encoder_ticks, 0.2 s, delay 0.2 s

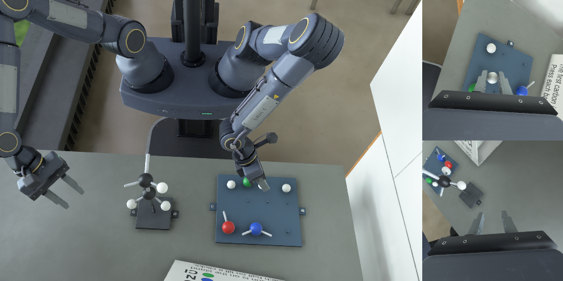R joints 35 34 22 88 3 52 116, 529 -275 164, 20 51 -84, 71 -66 -24, 40. L joints 0 44 12 122 -87 59 10, 413 240 63, 20 49 -85, 93 17 32, 24. Torso joints 494. Base. Camera 887 68 1043, -53 1 -85, -4 100 3
2443,2434,2295,3052,2078,2640,3364,40,2043,2546,2179,3437,1060,2717,2158,24,494,0,0,2048

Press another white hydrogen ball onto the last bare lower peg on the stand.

2443,2434,2294,3051,2078,2640,3364,40,1964,2538,2218,3482,992,2708,2449,0,494,0,0,2048
